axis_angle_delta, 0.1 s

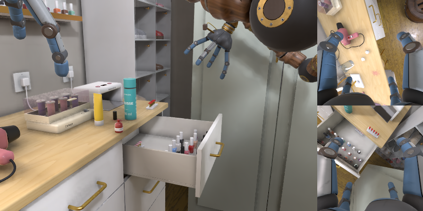R 721 -341 422, 42 32 -85, 42 -90 -14, 195, tips 0 -110 179, 109 0 179, 0 109 179, -109 0 179. L 386 609 514, 39 -3 -92, -57 -79 -21, 195, tips 0 110 179, 110 0 179, 0 -110 179, -110 0 179. Camera -100 684 532, 73 -64 -24, -66 -75 0

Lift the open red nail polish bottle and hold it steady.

left thumb: 0.0 -0.1 0.0; index: -0.1 0.0 0.0; middle: 0.0 0.1 0.0; ring: 0.1 0.0 0.0
